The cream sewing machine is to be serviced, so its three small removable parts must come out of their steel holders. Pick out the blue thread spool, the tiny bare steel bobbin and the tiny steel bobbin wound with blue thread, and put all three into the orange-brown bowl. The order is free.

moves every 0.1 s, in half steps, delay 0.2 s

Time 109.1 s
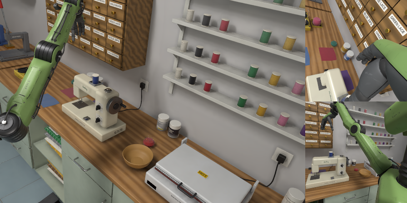C529 R411599584500600500495500600096t515488623i521606624m504606625r487607622e401598507

hold
Rm500498500
Ri498500500m500481499r500489501
Ri496500500m500456485r500458494
Ri495500500m502444462r502436467
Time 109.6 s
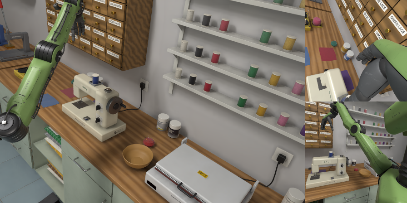C529 R411599584500600500495500600096t515488623i521606624m504605625r487606622e401598507

Rm502457456r503448447
Ri498500500m502481468r502476456
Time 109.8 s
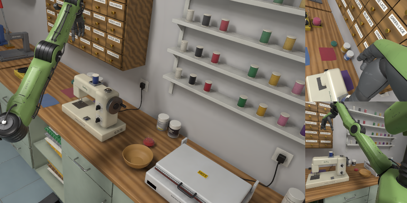C529 R411599584500600500495500600087t515488623i518605624m504574618r487579621e401598507

Rm501495486r501496478
Rm500499493r500499493
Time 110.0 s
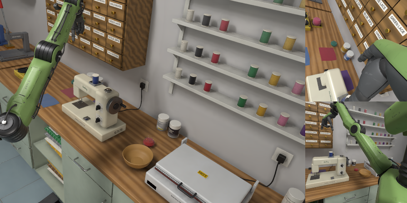C529 R411599584500600500495500600072t515488623i516604624m506545586r490540582e401598507

Rt500501500i499499500m500500495r500500495
R509508505500500498500t500509501i499491501
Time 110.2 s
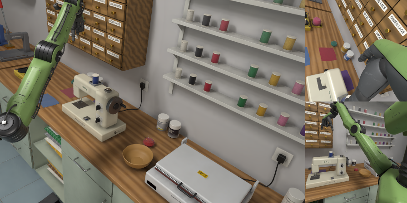C529 R411599584500600500495500600072t515488623i516605624m506543579r490540571e401598507

R522522509499498494500t500512501i500489501
R537544517500496488500t500514500i500485497
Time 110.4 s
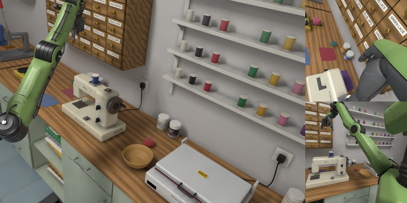C529 R411599584500600500495500600070t515489623i515604624m506544575r490540568e401598507

R552560523501496482500t500512494i500487490
R562574521505496477500t500513487i501485483
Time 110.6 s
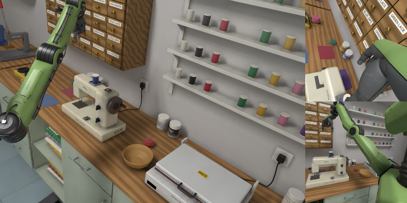C529 R414601585503600500494500600057t515497624i515595625m506544574r490540567e402601510

R565580513508498473500t500512484i501489486
R563586503510498470500t501510487i502490492
